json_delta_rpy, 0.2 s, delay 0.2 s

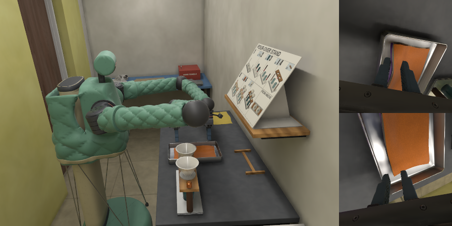R 487 -100 897, -1 -36 -93, -5 -93 36, 22. L 688 -107 895, -2 -36 -93, -4 -93 36, 22. Base. Camera 399 -1449 1626, 4 93 -38, 100 -6 -6

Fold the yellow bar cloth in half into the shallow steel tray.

{"right": {"position": {"x": 0.4, "y": 11.5, "z": 14.0}, "rotation": {"roll": 4.1, "pitch": -0.4, "yaw": 0.0}, "grip": 0.28}, "left": {"position": {"x": -0.7, "y": 11.4, "z": 15.0}, "rotation": {"roll": 3.7, "pitch": -0.5, "yaw": 0.0}, "grip": 0.28}}
